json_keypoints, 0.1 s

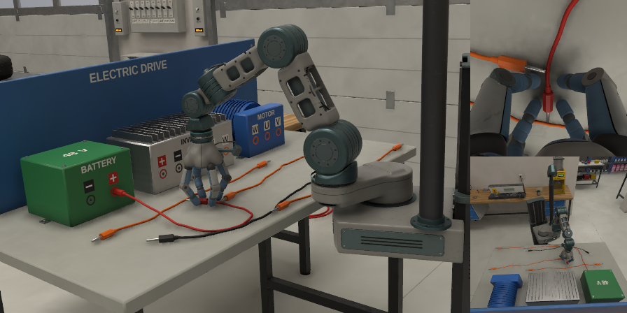R 527 62 871, -1 0 -100, 70 71 0, 41, tips 0 -30 157, 30 0 157, 0 30 158, -30 0 157. Base. Camera -110 1549 1431, 33 -90 -27, -94 -33 -6
{"arm": {"points": [527.8, 62.2, 990.6, 505.5, 40.4, 870.8, 548.5, 84.1, 870.5], "thumb": [0.0, -29.9, 157.2], "index": [30.1, 0.0, 156.9], "middle": [0.0, 30.4, 157.5], "ring": [-30.1, 0.0, 157.1]}, "base": [0.0, 0.0, 0.000]}

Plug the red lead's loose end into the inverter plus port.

{"arm": {"points": [521.0, 61.2, 987.6, 498.8, 39.1, 867.7, 542.1, 83.0, 867.4], "thumb": [0.0, -30.1, 157.3], "index": [29.9, 0.0, 156.8], "middle": [0.0, 29.8, 157.3], "ring": [-30.2, 0.0, 157.1]}}
